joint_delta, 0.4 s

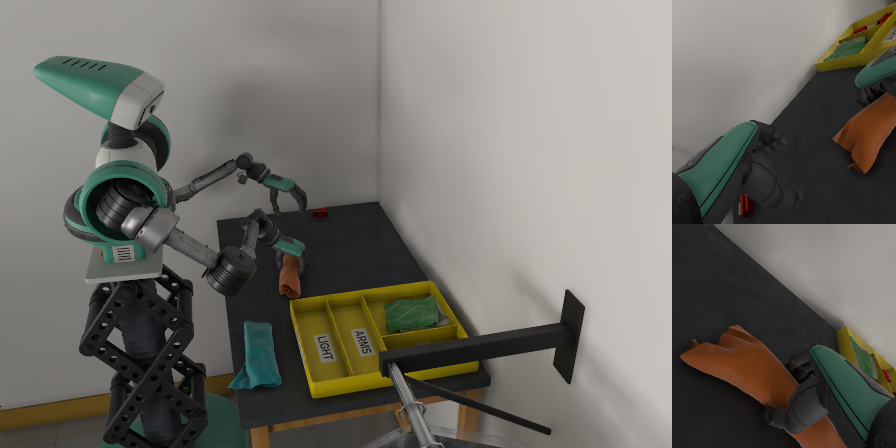R joints 53 15 -85 95 13 -82 85, 441 61 22, 3 0 -100, 100 -3 3, 36, tips 18 11 124, 21 65 126, 3 58 128, -13 56 123, -28 56 110. L joints -3 26 11 120 45 -67 -17, 462 272 122, 22 -9 -97, -90 37 -23, 66, tips 15 -6 124, 21 -88 125, 4 -88 125, -12 -88 122, -27 -90 109. Torso joints 346. Base. Camera 246 -1619 1069, 17 87 -47, 98 -20 -3

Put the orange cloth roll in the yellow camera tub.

R507502510515509483492485t498518498i500493498m501491496r501497499l501499500 L499500500501500500500501t500500500i500500500r500500500 B500500500
